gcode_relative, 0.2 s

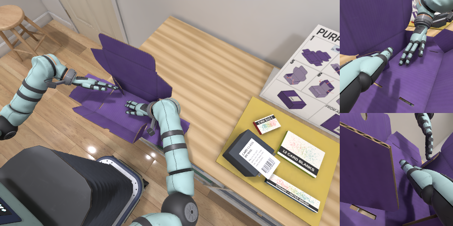R 466 -62 787, -15 8 -99, 8 99 7, 24, tips 47 87 62, 22 120 82, 4 129 85. L 417 113 840, -32 -57 -76, -87 49 -1, 24, tips 46 -87 63, 22 -120 82, 4 -128 87. Base. Camera 328 -293 1440, 32 20 -93, 56 -83 1

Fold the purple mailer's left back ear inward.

T1 G91 G1 X0.0 Y0.0 Z0.0 A0.0 B0.0 C0.0 S9.4
T2 G91 G1 X-11.1 Y18.2 Z-4.0 A1.5 B-3.9 C-5.0 S25.7
T2 M100 (middle) -0.5 -0.4 -1.5
